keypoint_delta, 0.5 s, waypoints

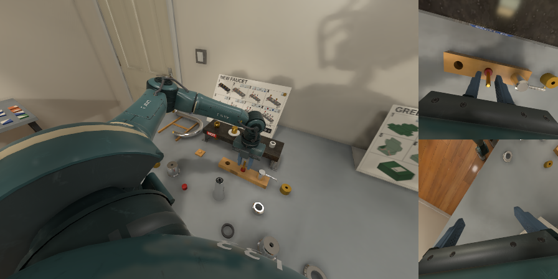R 494 139 -47, 0 100 1, -31 -1 95, 110. L 148 471 398, 0 100 -1, 85 0 -53, 31. Base. Head 47 40. Camera 532, 0 64 76, 100 0 0

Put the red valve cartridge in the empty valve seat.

L500500499485499511515499493 B500500500 E499500
